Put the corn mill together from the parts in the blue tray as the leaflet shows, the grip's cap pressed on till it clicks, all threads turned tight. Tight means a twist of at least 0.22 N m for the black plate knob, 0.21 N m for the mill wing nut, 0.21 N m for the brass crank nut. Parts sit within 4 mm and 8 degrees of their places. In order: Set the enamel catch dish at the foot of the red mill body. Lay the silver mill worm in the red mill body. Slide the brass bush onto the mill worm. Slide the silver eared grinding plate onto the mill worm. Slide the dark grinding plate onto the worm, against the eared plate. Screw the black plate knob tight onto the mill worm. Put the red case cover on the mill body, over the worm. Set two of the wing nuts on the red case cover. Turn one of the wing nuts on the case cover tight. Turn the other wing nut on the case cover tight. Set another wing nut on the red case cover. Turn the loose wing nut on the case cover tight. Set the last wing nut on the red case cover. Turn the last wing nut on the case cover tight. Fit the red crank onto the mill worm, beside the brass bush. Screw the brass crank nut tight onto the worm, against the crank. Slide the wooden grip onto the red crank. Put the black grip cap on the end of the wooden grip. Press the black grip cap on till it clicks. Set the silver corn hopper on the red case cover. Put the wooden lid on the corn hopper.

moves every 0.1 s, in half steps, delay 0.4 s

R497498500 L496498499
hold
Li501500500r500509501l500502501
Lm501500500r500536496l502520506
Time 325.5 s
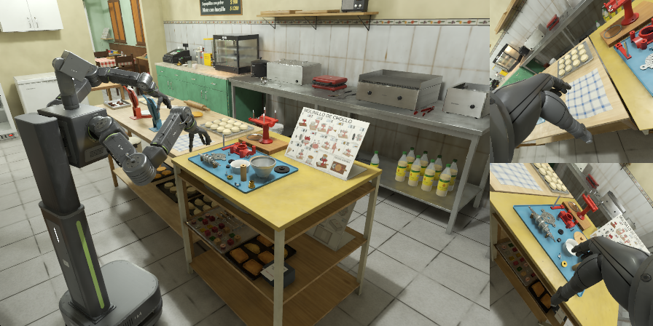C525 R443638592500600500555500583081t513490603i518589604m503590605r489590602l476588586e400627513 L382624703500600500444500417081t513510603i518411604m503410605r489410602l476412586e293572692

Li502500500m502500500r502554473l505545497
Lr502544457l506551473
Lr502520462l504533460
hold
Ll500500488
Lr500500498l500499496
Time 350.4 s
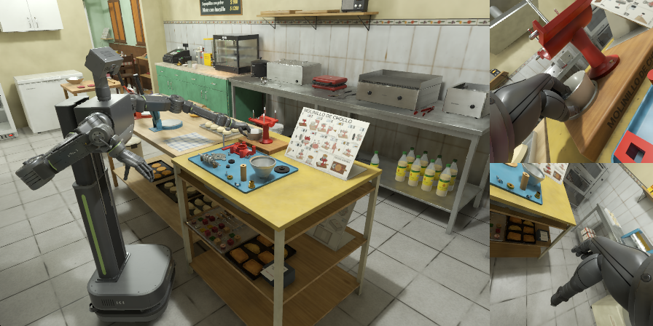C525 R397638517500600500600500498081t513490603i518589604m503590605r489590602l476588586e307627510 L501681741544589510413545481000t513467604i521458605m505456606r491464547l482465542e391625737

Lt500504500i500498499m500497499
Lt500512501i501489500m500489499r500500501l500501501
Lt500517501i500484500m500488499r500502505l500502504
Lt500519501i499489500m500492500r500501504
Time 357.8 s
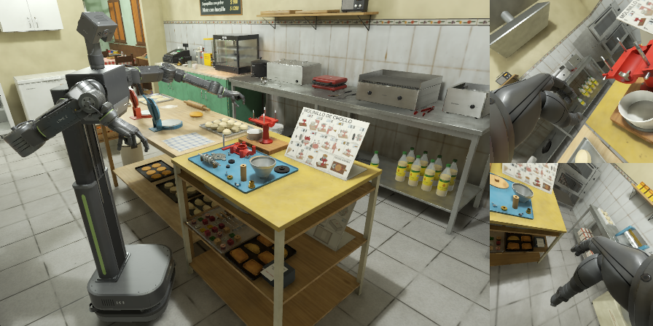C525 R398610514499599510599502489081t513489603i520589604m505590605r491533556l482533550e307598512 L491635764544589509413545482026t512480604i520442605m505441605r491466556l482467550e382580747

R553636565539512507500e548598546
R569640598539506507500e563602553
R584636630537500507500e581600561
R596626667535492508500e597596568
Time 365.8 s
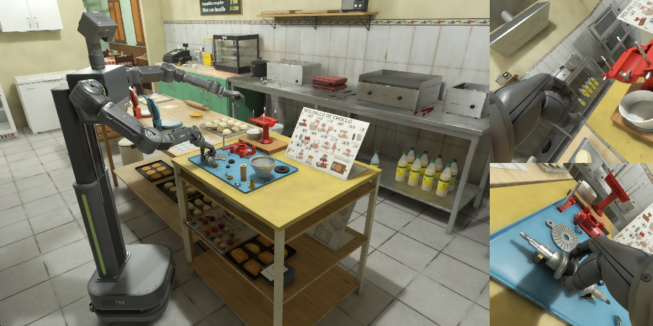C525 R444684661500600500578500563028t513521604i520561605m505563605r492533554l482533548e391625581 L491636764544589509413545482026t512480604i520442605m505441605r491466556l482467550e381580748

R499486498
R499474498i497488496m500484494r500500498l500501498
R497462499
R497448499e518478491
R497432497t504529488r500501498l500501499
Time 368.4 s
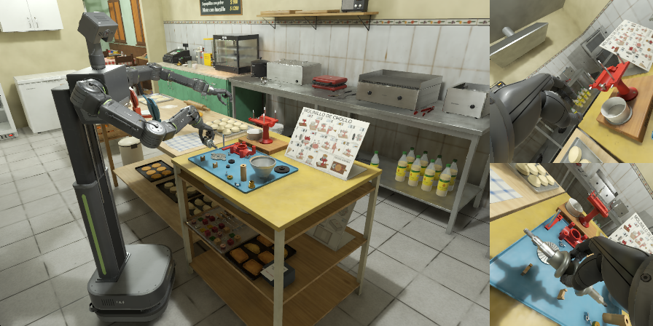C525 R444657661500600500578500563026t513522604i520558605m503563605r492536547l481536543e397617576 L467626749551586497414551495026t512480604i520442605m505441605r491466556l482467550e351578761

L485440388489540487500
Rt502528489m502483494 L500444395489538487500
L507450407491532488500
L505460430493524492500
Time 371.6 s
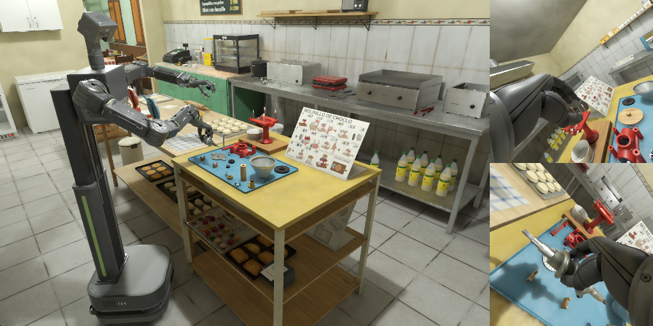C525 R441657668500600500573500568026t512522604i521558605m505564606r492536547l481536543e401616580 L447606720557575468426564518026t512480604i520442605m505441605r491466556l482467550e335576762

B499487561
B499486565
B499485568
B499484572
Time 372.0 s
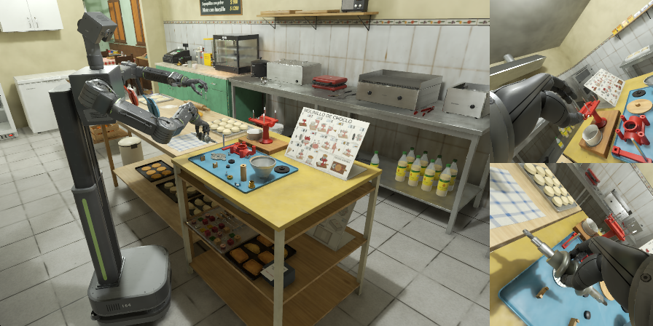C525 R434657682500600500561500579026t513522604i521558605m504564606r492536547l481536543e409616590 L432606734562575477424564506026t512480604i520442605m505441605r491466556l482467550e312576757

B499483575
B499482578
B499482580
B499482582
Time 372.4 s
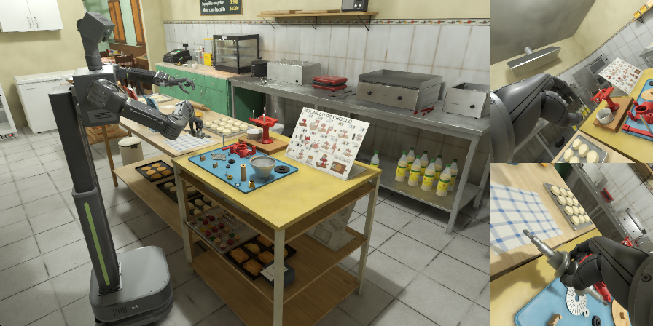C525 R423657697500600500547500588026t513522604i521558605m504563606r492536547l481536543e415616600 L412606747565575488424564492026t512480604i520442605m505441605r491466556l482467550e293576750

B499481583
B499481584
B499481585
B499481585
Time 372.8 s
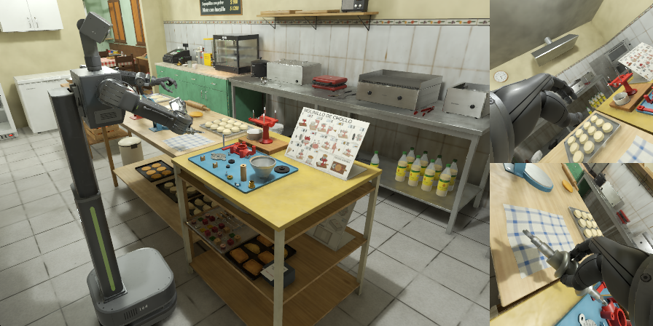C525 R403657714500600500521500598026t513522604i521558605m504563606r492536547l481536543e420616620 L378606760566575506429564472026t512480604i520442605m505441605r491466556l482467550e259576728

B499481584
B499481583
B499482582
Rm501482492 B499482580
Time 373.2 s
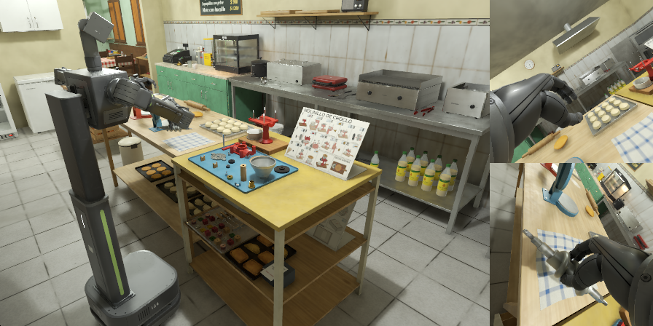C525 R379657725500600500496500600026t513522604i521558605m504563606r492536547l481536543e420616639 L344606763562575522438564455026t512480604i520442605m505441605r491466556l482467550e237576702

B499483577
B499483574
B499484571
B499485568
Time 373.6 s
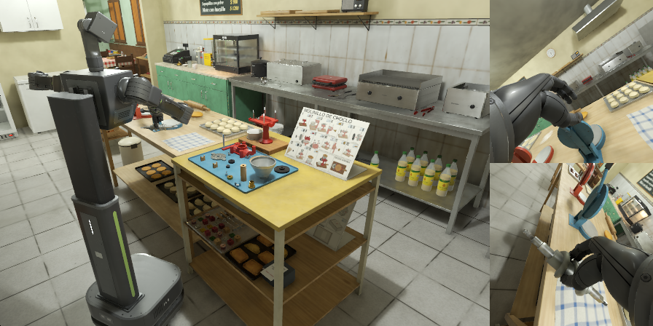C525 R354657729500600500471500596026t513522604i521558605m504563606r492536547l481536543e415616656 L310606757554575537451564441026t512480604i520442605m505441605r491466556l482467550e222576672

B499486564
B499486560
B499487555
B499489550
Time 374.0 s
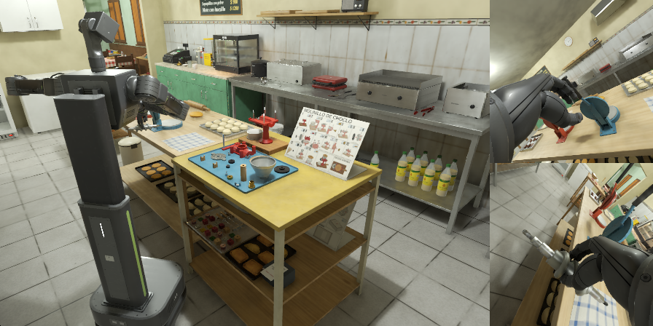C525 R334657728500600500452500588026t513522604i521558605m505563605r492536547l481536543e410616667 L286606747546575547464564432026t512480604i520442605m505441605r491466556l482467550e217576650

B499490545
B499491540
B500493534
B500494527
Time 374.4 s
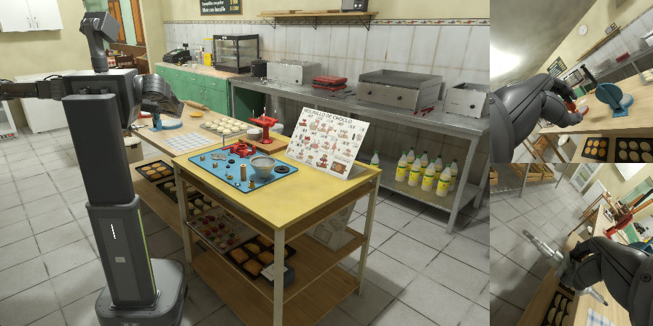C525 R314657723500600500436500576026t513522604i521558605m505563605r492536547l481536543e400616680 L263606732535575556479564427026t512480604i520442605m505441605r491466556l482467550e216576620

B499495521
B499496516
B500498510
hold
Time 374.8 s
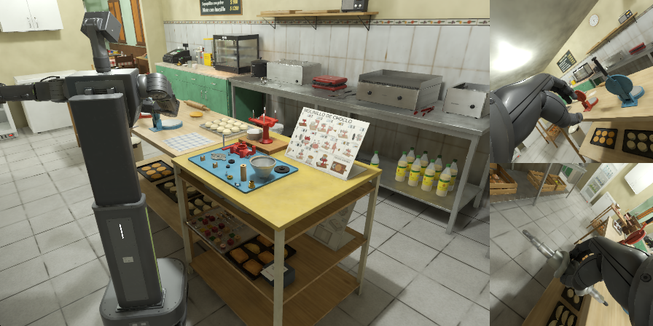C525 R304657719500600500427500568026t513522604i521558605m505563605r492536547l481536543e394616685 L252606721529575559487564425026t512480604i520442605m505441605r491466556l482467550e217576606

hold
hold
hold
hold
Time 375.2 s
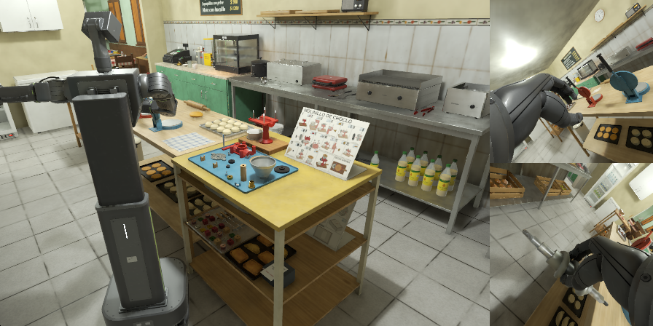C525 R300657716500600500424500565026t513522604i521558605m505563605r492536547l481536543e392616686 L248606717526575561490564424026t512480604i520442605m505441605r491466556l482467550e218576602

R516490497500502500500t502528489i496486495
R528488499500506500500
R557484499500512500500
R582480501502516500500
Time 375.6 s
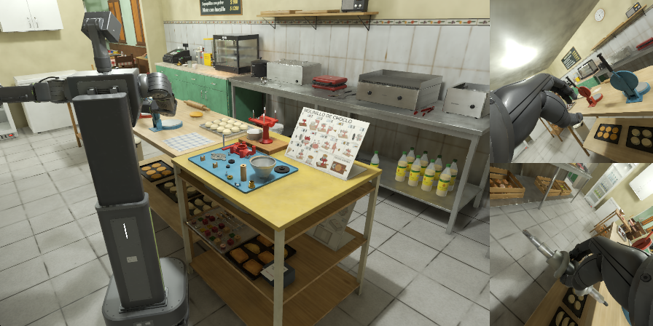C525 R300657717500600500424500565026t513522604i521558605m505563605r492536547l481536543e392616686 L248606718526575560490564424026t512480604i520442605m505441605r491466556l482467550e218576602

R611474503502522500500
R629470502502526500500
R639468502500528498500e613478495
R641466504500528498500e617458496
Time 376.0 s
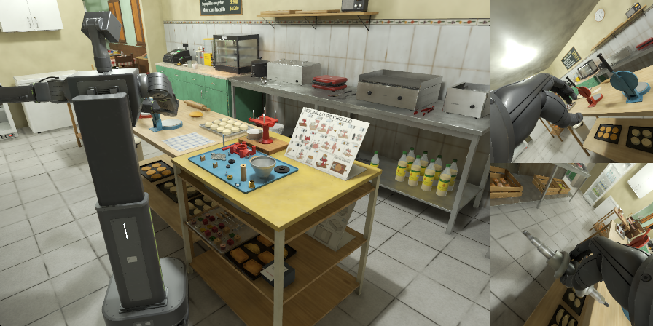C525 R305656717500600500427500568026t512522604i520558605m504563605r492536547l481536543e399617686 L248606717526575560490564424026t512480604i520442605m505441605r491466556l482467550e218576602

R641468504500530498500e620438498
R641468504500530498500e617440486
R643468503500530498500e613448473
R643468503500530498500e608456459
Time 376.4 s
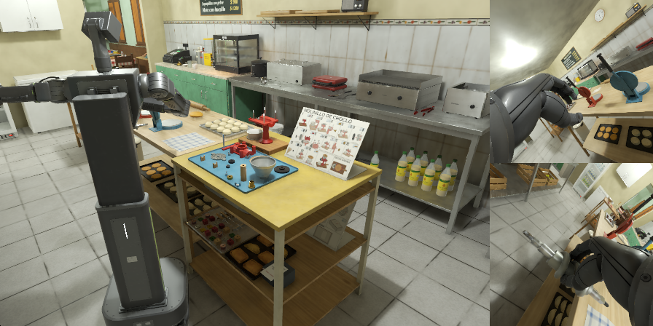C525 R326652718500600501438499578026t512521604i519558605m504563605r492536547l481536543e418615685 L248606717526575560490564424026t512480604i520442605m505441605r491466556l482467550e218576602

R643468503500530498500e604460450
R643468503500530498500e601454444
R643468503500530498500e596452437
R643468503502530498500e591444432
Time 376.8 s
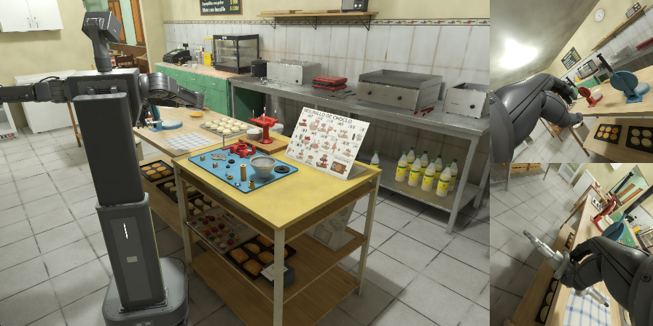C525 R346648719500600501450499587026t512521604i519558605m504563605r492536547l481536543e433608682 L248606717526575560490564424026t512480604i520442605m505441605r491466556l482467550e218575602

R643468503502530498500e584442427
R643468503502530498500e577438424
R643468503500530498500e569436422
R643468503500530498500e562438417
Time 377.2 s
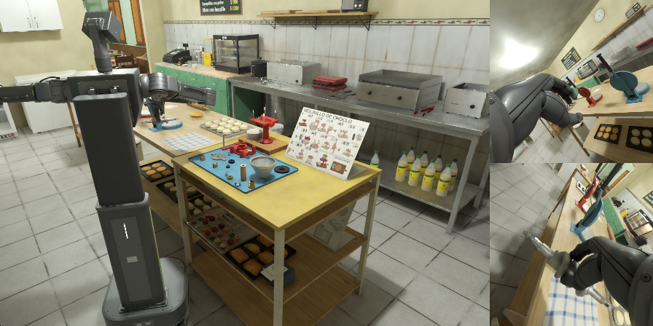C525 R369644720500600501465499594026t512521604i519558605m504563605r492536547l481536543e450601673 L249606717526575560490564424026t512480604i520442605m505441605r491466556l482467550e218576602

R641468502500530498500
R641468502502530498500
R639466502502530498500
R639466504502528498500
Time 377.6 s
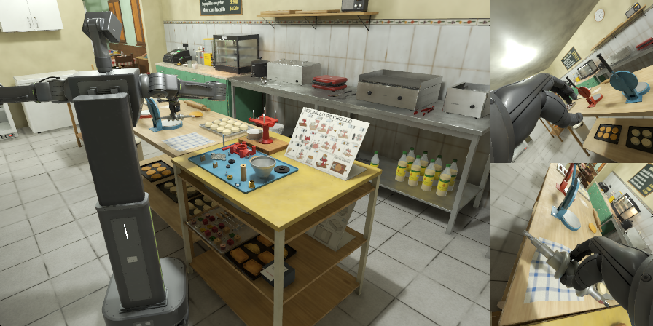C525 R393640721501600501482499598026t512521604i519558605m504563605r492536547l481536543e464591660 L249606717526575560490564424026t512480604i520442605m505441605r491466556l482467550e218576602

R639466504502528498500
R641468502500530498500
R639468502500530498500
R639466502502530500500
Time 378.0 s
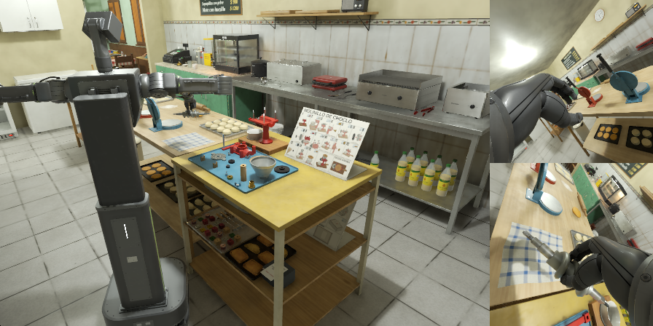C525 R417635722502600501499499600026t512521604i519558605m504563605r492536547l481536543e472580646 L249606717526575560490564424026t512480604i520442605m505441605r491466556l482467550e218576602

R639466502502530498500
R639466502502530498500
R639466502502530498500
R639464502502530498500
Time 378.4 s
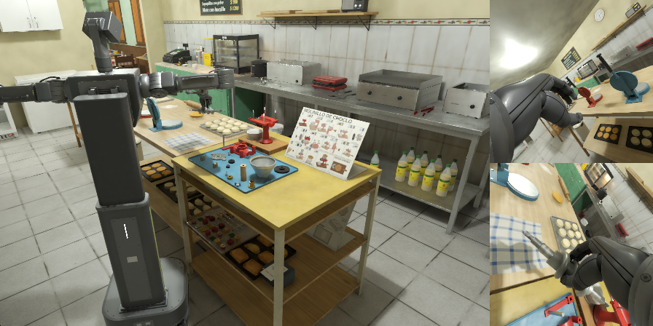C525 R440631723502600501516499599026t512521604i519558605m504563605r492536547l481536543e475571636 L249606717526575560490564424026t512480604i520442605m505441605r491466556l482467550e218576602

R637466503502528498500
R636466501502528498500e502508498
R636466501502530498500e501512508
R636466501502530498500
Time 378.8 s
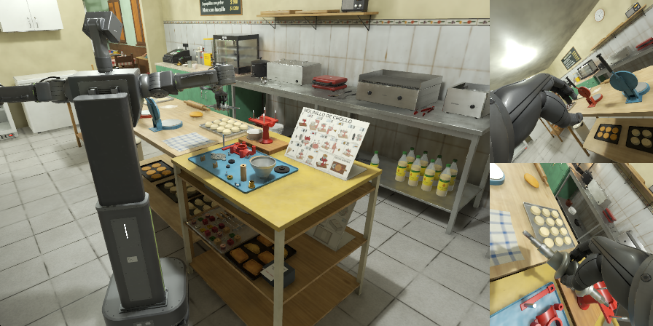C525 R464627724502600501532498595026t512521604i519558605m504563605r492536547l481536543e475566630 L249606717526575560490564424026t512480604i520442605m505441605r491466556l482467550e218576602

R636466501500530498500
R637466503500530498500
R637466503502530498500
R631476502502528498500
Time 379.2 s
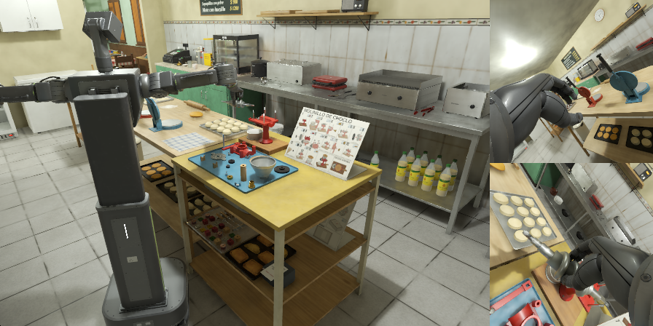C525 R490621725502600501549498587026t512521604i519558605m504563605r492536547l481536543e475566629 L249606717526575560490564424026t512480604i520442605m505441605r491466556l482467550e218575602

R606510502502524498500
R576548502500518498500
R539570503499512496500
R513574502501506494500
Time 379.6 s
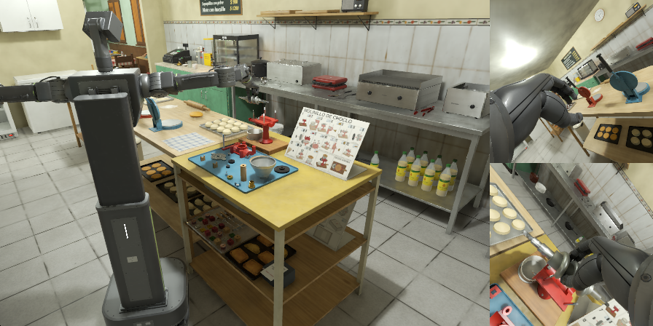C525 R514617726503600501563498577026t512521604i519558605m504563605r492536547l481536543e475571636 L249606718526575560490564424026t512480604i520442605m505441605r491466556l482467550e218575602

R496566499500504492500
R491556494500502492500
R491550496497504494500
R493546497494506499500
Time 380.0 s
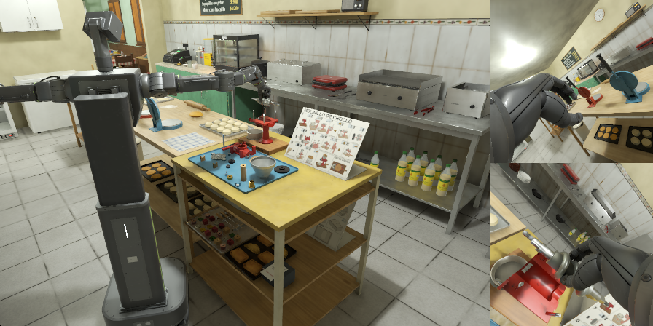C525 R526623727503600501571498571026t512521604i519558605m504563605r492536547l481536543e473576643 L249606718526575560490564424026t512480604i520442605m505441605r491466556l482467550e218575602

R494538503491508504500
R493528505491508506500
R493514505
hold
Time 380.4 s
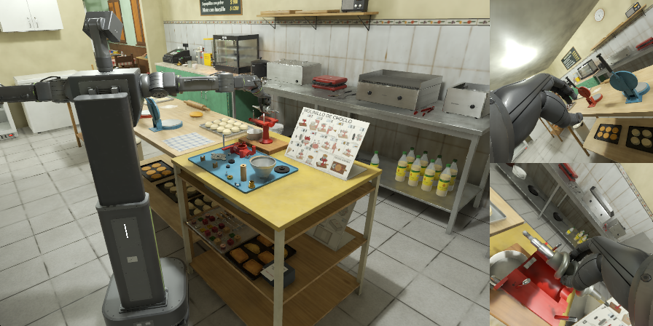C525 R526634727506600501572495569026t512521604i519558605m504563605r492536547l481536543e473578644 L249606717526575560490564424026t512480604i520442605m505441605r491466556l482467550e218575602

hold
hold
hold
R497492496
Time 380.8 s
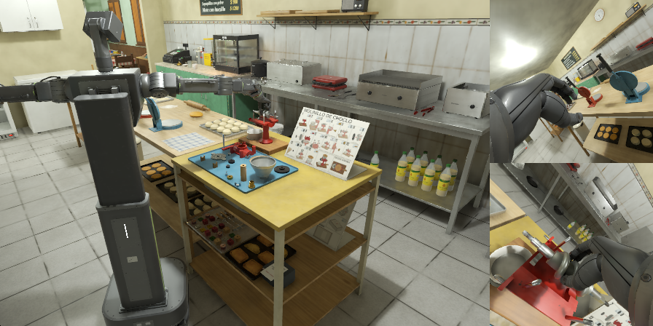C525 R526641728503600496575500566026t512521604i519558605m504563605r492536547l481536543e471582649 L249606718526575560490564424026t512480604i520442605m505441605r491466556l482467550e218575602

hold
hold
R493490495
hold
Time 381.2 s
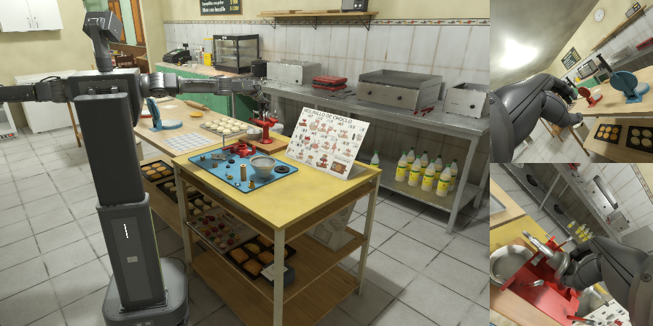C525 R526641728503600496575500566026t512521604i519558605m504563605r492536547l481536543e471583649 L249606717526575560490564424026t512480604i520442605m505441605r491466556l482467550e218575602

R493490495
R495490495
hold
hold
hold
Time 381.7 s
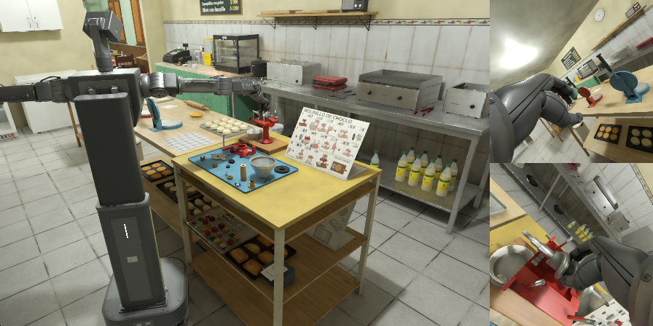C525 R525641728503600496575500566026t512521604i519558605m504563605r492536547l481536543e471582649 L249606717526575560490564424026t512480604i520442605m505441605r491466556l482467550e218575602

R495494497
R493496497502500498500
R493500497504502497500
R493504497504502497500
R495506497504502497500
R496506499
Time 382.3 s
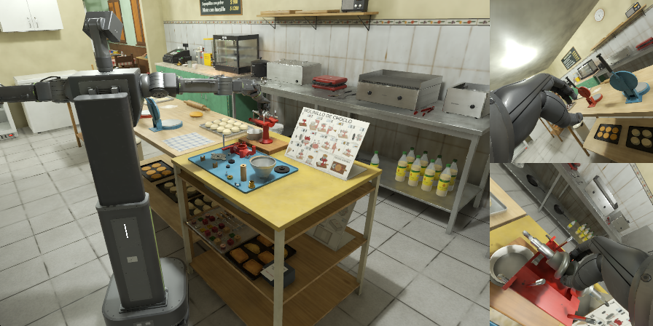C525 R525641728503600496575500566026t512521604i519558605m504563605r492536547l481536543e471582648 L249606718526575560490564424026t512480604i520442605m505441605r491466556l482467550e218575602

R496506499
R495506497502500500500
R497506496
R497506494
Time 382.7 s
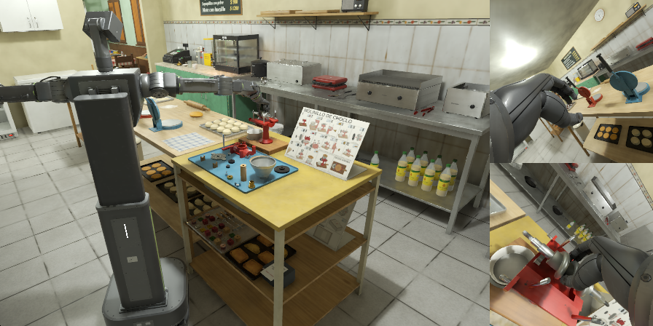C525 R524643728505600498576498565026t512521604i519558605m504563605r492536547l481536543e471582648 L249606717526575560490564424026t512480604i520442605m505441605r491466556l482467550e218575602

R497508494
R497508496
R497508496
R497506496500500498500
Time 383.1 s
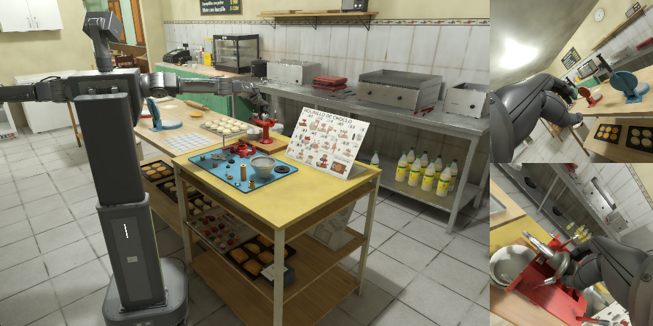C525 R524646728505600499576497565026t512521604i519558605m504563605r492536547l481536543e471583648 L249606718526575560490564424026t512480604i520442605m505441605r491466556l482467550e218575602

R497506496
R495508497
R497512496
R498492498i498487496m501484494
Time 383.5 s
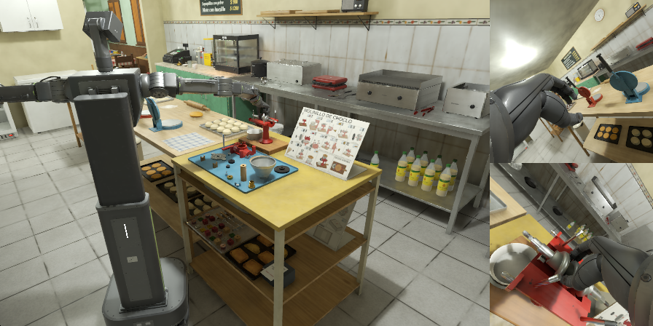C525 R524648728505600499576497565026t512521604i519558605m504563605r492536547l481536543e471584649 L249606718526575560490564424026t512480604i520442605m505441605r491466556l482467550e218575602

hold
hold
hold
hold
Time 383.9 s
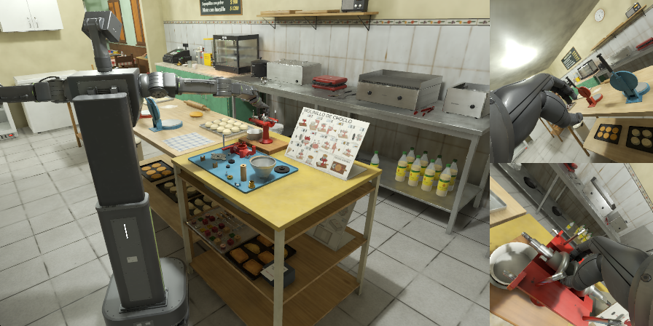C525 R524649728506600499576496565026t512521604i519558605m504563604r492536547l481536543e470585649 L248606717526575560490564424026t512480604i520442605m505441605r491466556l482467550e218575602

hold
R497494496
R497498496
R499504496
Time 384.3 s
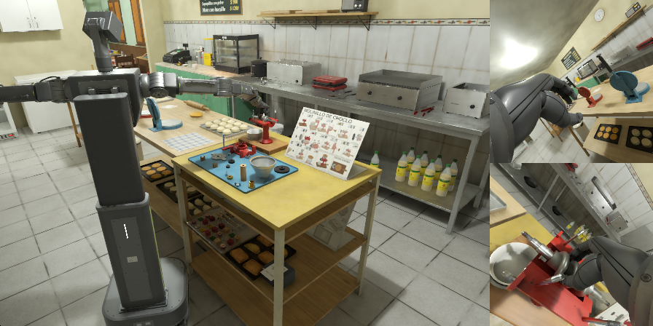C525 R524649728505600499576497565026t512521604i520557605m504563604r492536547l481536543e470585649 L249606718526575560490564424026t512480604i520442605m505441605r491466556l482467550e218575602

R499508496500500502500
R498494498500500500500
R500492498
hold
R500492498
hold
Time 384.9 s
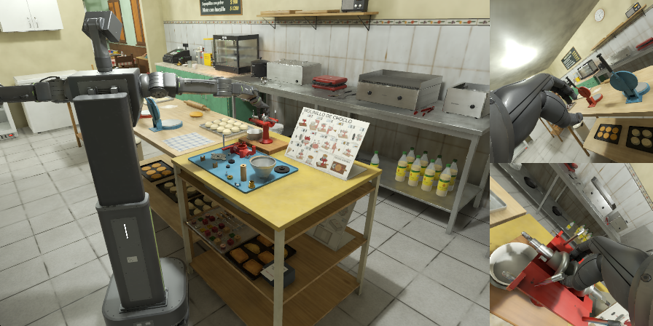C525 R524649728505600499576496565026t512521604i520557605m504562604r492536547l481536543e470585649 L249606717526575560490564424026t512480604i520442605m505441605r491466556l482467550e218575602

hold
R499498496t502526491i497489497m501486496
R497498496500500502500t501511498i499495499m501494499
Rt500499500i500501500m500501500
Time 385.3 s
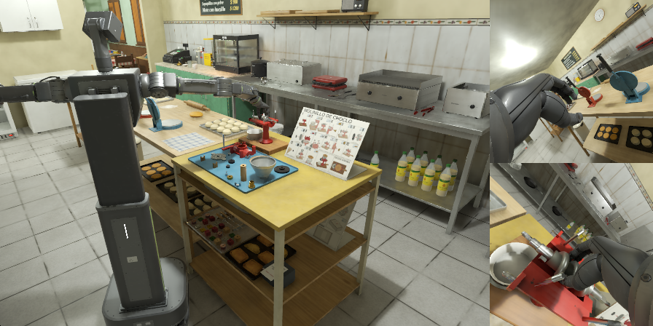C525 R524649728506600499576496565026t512521604i520557605m504562604r492536547l481536543e470585649 L249606718526575560490564424026t512480604i520442605m505441605r491466556l482467550e218575602

R500498498m500501500
Rt500499500i500503500m500502500
R500498498t500498500i500503500m500502500
Rt500495499i500505500m500505500
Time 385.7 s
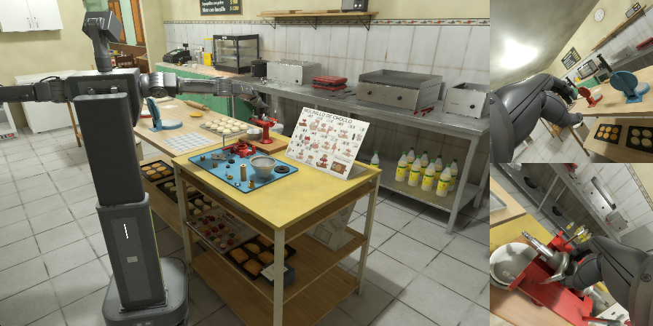C525 R524649728505600499576497565028t512519605i520557605m504563605r492536547l481536543e470585649 L249606717526575560490564424026t512480604i520442605m505441605r491466556l482467550e218575602

Rt500490499i499510500m501511500r500498502l500500502
Rt500491500i499509501m501512501r500498505l500499503
Rt500491500i500507500m502512501l501498505
Rt500490501i500508501m501504501l500499503
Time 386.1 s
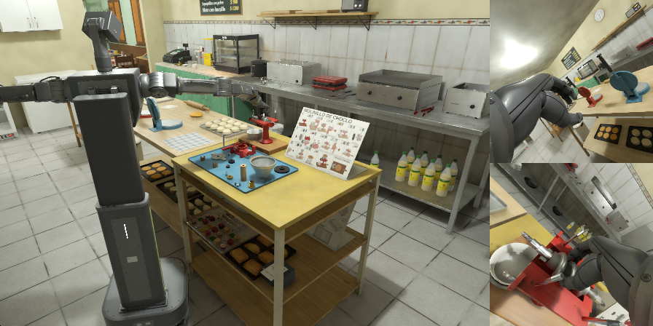C525 R524648728505600499576497565033t512518605i520561605m504565604r492536547l481536543e470585649 L249606717526575560490564424026t512480604i520442605m505441605r491466556l482467550e218575602

Rt501489500m500498500r500500502l501498503
Rt501488500i501509500m500496500r500500502l500499503
Rt501488501i501507500m500495500
Rt500490501i501503500m500499500r500500502
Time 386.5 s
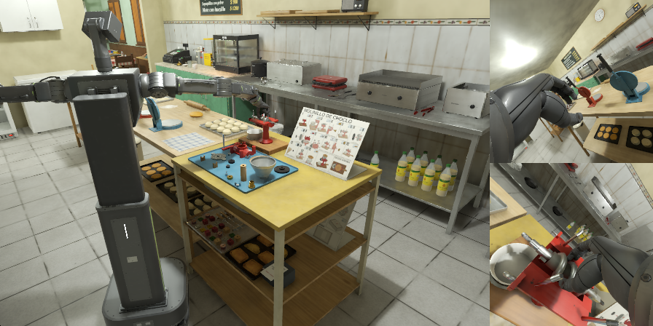C525 R524648728505600499576497565042t512516604i519564605m506577605r492534552l482534547e470585649 L249606717526575560490564424026t512480604i520442605m505441605r491466556l482467550e218575602

Rt500494501i500497500m500495500
Rt500504500i499495500m500497500l501500500
Rt501513498i499490500m500492499r500500498l501500498
Rt500494500i500498500m500498500r500500501l501500500
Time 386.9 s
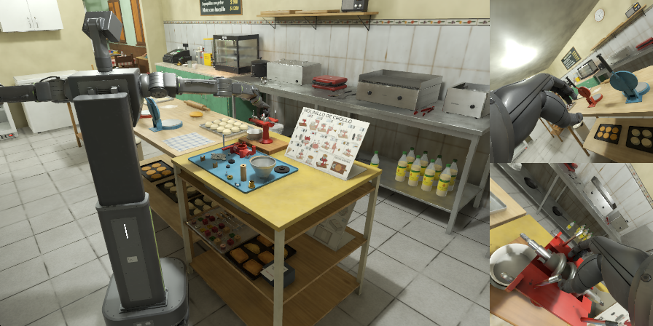C525 R525648728505600499576497565047t513514604i520574605m506573605r492534554l482533550e470585649 L249606717526575560490564424026t512480604i520442605m505441605r491466556l482467550e218575602

R499500496i500498500
R499492496t499489501l500500501
R498478498m500501500
R497458496t499493500
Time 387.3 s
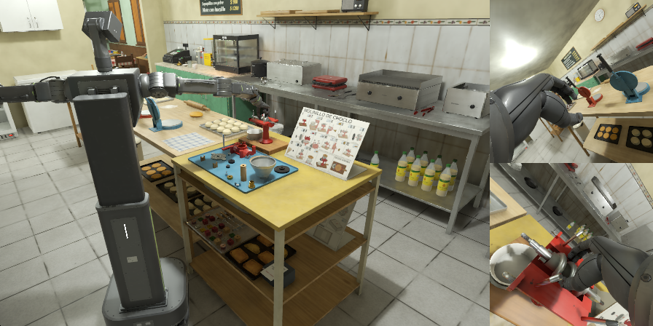C525 R524648728505600499576497565035t513520604i520569606m505567605r492534554l483533549e470585649 L249606717526575560490564424026t512480604i520442605m505441605r491466556l482467550e218575602

R495442497t500497500
R497432496
R496428499t500501500
R500424498t500501500
